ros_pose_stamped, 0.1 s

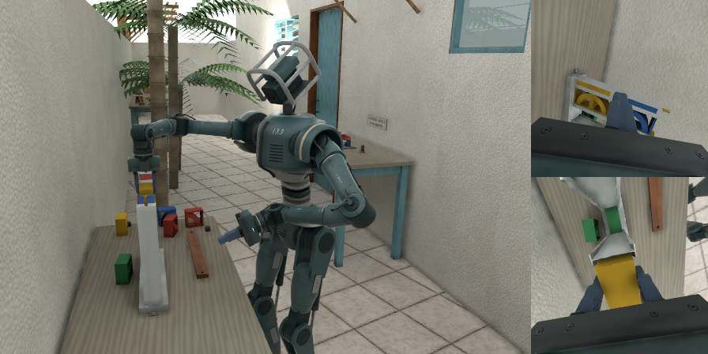R 553 -167 391, 0 0 -100, -94 34 1, 48. L 425 164 276, 91 -27 -33, 31 -10 95, 0. Base. Camera 1064 1323 865, -55 -79 -27, -82 57 0
right_pose: {position: {x: 0.5530, y: -0.1668, z: 0.3909}, orientation: {x: 0.575, y: -0.818, z: -0.003, w: 0.000}}
right_gripper: {position: 0.0479}
left_pose: {position: {x: 0.4252, y: 0.1637, z: 0.2764}, orientation: {x: 0.655, y: 0.483, z: 0.350, w: 0.463}}
left_gripper: {position: 0.0000}
base: {forward: 0.0000, left: 0.0000, turn_left: 0.000}

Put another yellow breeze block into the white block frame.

right_pose: {position: {x: 0.5521, y: -0.1667, z: 0.3547}, orientation: {x: 0.575, y: -0.818, z: -0.004, w: -0.001}}
right_gripper: {position: 0.0379}
left_pose: {position: {x: 0.4310, y: 0.1147, z: 0.2892}, orientation: {x: 0.657, y: 0.478, z: 0.349, w: 0.468}}
base: {forward: 0.0000, left: -0.0001, turn_left: 0.000}
